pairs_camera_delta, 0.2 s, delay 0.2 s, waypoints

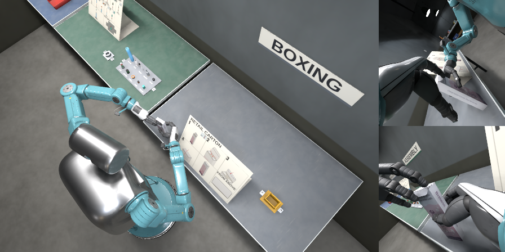R -152 6 1434, -73 -35 59, 58 -77 26, 23, tips 16 27 124, 21 66 125, 4 65 125. L -201 -25 1384, 54 40 74, -64 -38 67, 96, tips 7 19 120, 21 -76 126, 4 -110 125. Base. Camera 2217, -9 -39 -91

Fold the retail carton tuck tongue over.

R: position x=+0 y=+0 z=+0 rotation rx=-0.1 ry=+0.0 rz=+0.0 grip=-14 thumb thumb_x=+0 thumb_y=+9 thumb_z=-2 index index_x=-1 index_y=-7 index_z=-2 middle middle_x=+0 middle_y=-5 middle_z=-1 | L: position x=-10 y=+8 z=-8 rotation rx=-16.4 ry=-2.3 rz=+2.8 thumb thumb_x=+0 thumb_y=+0 thumb_z=+0 index index_x=+0 index_y=+2 index_z=+0 middle middle_x=+0 middle_y=+0 middle_z=+0 | base forward=+0 left=+0 turn_left=+0.0
